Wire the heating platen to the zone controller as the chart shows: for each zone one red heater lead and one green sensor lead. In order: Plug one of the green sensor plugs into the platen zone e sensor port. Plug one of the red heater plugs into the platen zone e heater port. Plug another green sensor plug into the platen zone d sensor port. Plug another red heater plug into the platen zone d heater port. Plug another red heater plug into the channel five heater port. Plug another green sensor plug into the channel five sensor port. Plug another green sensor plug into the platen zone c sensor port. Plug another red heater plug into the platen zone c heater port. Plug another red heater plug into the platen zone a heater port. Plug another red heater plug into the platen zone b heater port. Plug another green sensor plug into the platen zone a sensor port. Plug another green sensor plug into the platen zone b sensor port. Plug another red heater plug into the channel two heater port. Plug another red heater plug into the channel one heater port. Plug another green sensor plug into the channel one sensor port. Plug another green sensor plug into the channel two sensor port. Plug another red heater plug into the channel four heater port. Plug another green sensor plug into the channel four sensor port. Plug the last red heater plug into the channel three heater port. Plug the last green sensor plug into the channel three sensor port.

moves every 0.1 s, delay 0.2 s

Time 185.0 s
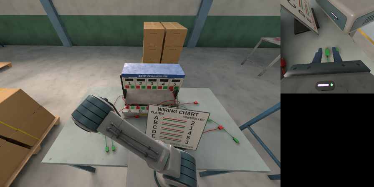C545 R478677313569564467457500410034e461566290

R506518499
R505514500
R503511499
R502511499
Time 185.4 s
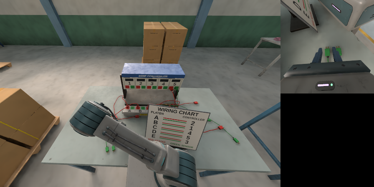C545 R480684313569564467457500410034e458572290

R501511500
R500509500
R500506500
R500504500
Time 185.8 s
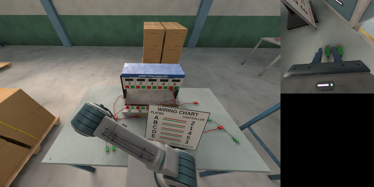C545 R481689312569564467458500409034e457575291

R500502500
hold
R500500500500500500466
hold
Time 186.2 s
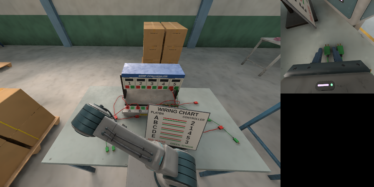C544 R481690313569564467457500409034e456576291

hold
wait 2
R501497500
R501492500
R500485500
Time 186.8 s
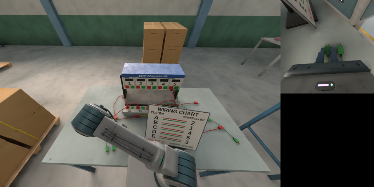C544 R481690313569564467458500409019e456576291

R500480500
R500479500
R501481500
R501488500
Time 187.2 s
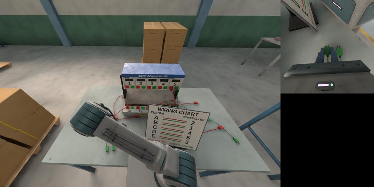C544 R481683313569565467457500410019e459570289

R500496500
hold
R500500500
hold
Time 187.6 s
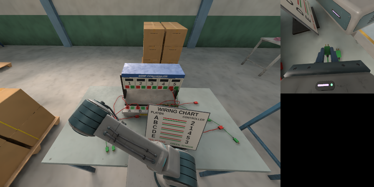C544 R481679313569564467458500409019e460567288

R500499501500500501500
R499495508499500505500
R499490517497500510500
R498483530496499518500
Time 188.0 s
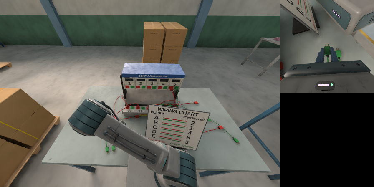C544 R481678314567566467458498409019e462566289

R496477540497498525500
R496474545498497528500
R496473547500497529500
R496472547502497529500
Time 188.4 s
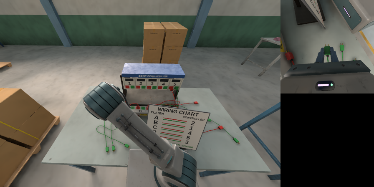C544 R479669330543583465464480409019e477553299

R498472547504497529500
R498471548507497529500
R498471548509497528500
R499473549510497528500
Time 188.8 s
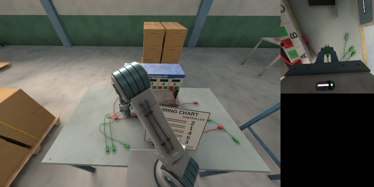C545 R478657351505596472479474406019e497542305

R501478550512497529500
R505494551513498528500
R508511549513499526500
R509528543512500521500
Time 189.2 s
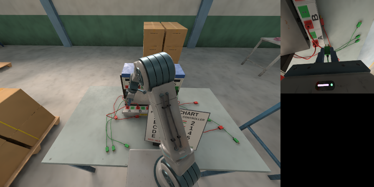C544 R479648372465593489492485401019e514539312

R510538534510500517500
R508538524507500515500
R506532515504499513500
R503521498502499508500
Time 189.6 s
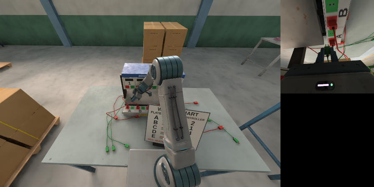C545 R483662388441581502495499400019e527550328

R500511482
R499505477
R499504479
R499503485499500500500
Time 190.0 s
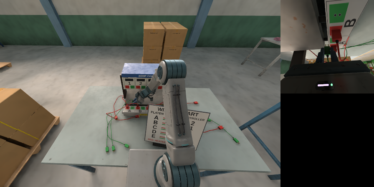C544 R484668384436577503496501400019e532552331

R499501490
R499501494
hold
hold
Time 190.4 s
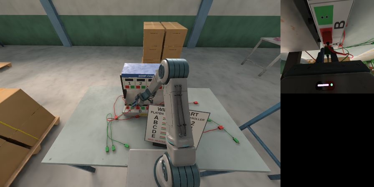C544 R483669379436577503496500400019e532551330

hold
hold
hold
hold
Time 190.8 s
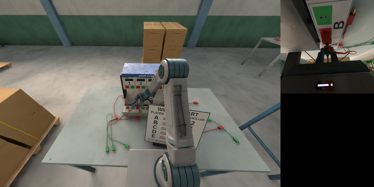C545 R483669379436577502496500400019e532551330

hold
hold
hold
hold
R499502499500500499500
